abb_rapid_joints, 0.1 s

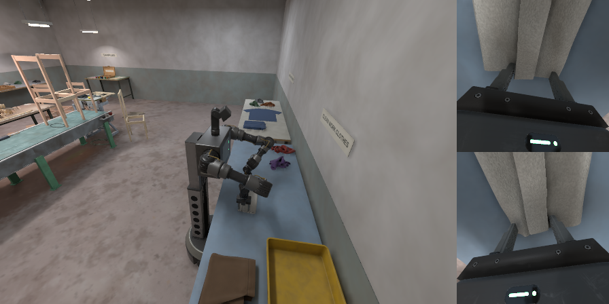R joints 80 11 -127 125 -63 -32 109, 318 -138 22, 5 0 -100, 100 2 5, 66. L joints 80 9 -127 125 -63 -32 -67, 312 129 22, 5 0 -100, -100 -2 -5, 71. Torso joints 808. Base. Camera 416 -1231 1180, -18 84 -50, 98 22 2
T_ROB_R: MoveAbsJ [79.6,10.9,-126.7,124.7,-63.4,-32.4,109.2], vmax, fine, tool0;
T_ROB_R: g_MoveTo 65.9;
T_ROB_L: MoveAbsJ [79.7,8.7,-127.3,124.5,-63.2,-32.1,-66.7], vmax, fine, tool0;
T_ROB_L: g_MoveTo 71.1;
Set_torso [808.1];
Set_base [0.0,0.0,0.0];

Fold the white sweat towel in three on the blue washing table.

T_ROB_R: MoveAbsJ [79.2,10.8,-127.0,125.3,-63.6,-33.8,109.9], vmax, fine, tool0;
T_ROB_R: g_MoveTo 63.2;
T_ROB_L: MoveAbsJ [79.3,7.9,-127.8,125.2,-63.9,-33.7,-64.9], vmax, fine, tool0;
T_ROB_L: g_MoveTo 67.1;
Set_base [0.1,0.0,0.0];
